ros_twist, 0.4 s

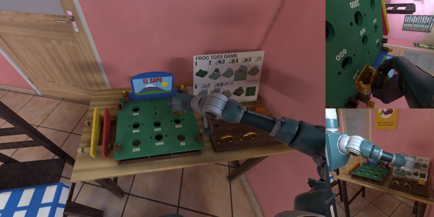R 579 -156 158, 78 -11 -62, 10 99 -5, 34, tips 17 24 124, 24 75 125, 6 72 126, -10 43 56, -22 42 51. Base. Head -8 50. Camera 130 -16 672, 63 -9 -77, -14 -99 0

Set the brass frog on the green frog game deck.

twist: {linear: {x: 0.053, y: 0.212, z: 0.012}, angular: {x: 0.00, y: -0.05, z: 0.01}}
gripper: {position: 0.019}
thumb: {thumb_x: 0.000, thumb_y: 0.000, thumb_z: 0.000}
index: {index_x: 0.000, index_y: 0.000, index_z: 0.000}
middle: {middle_x: 0.000, middle_y: -0.003, middle_z: -0.001}
ring: {ring_x: 0.000, ring_y: 0.000, ring_z: 0.000}
little: {little_x: 0.000, little_y: 0.000, little_z: 0.000}
cmd_vel: {linear: {x: 0.000, y: 0.000}, angular: {z: 0.000}}
head: {pan: 0.00, tilt: 0.00}
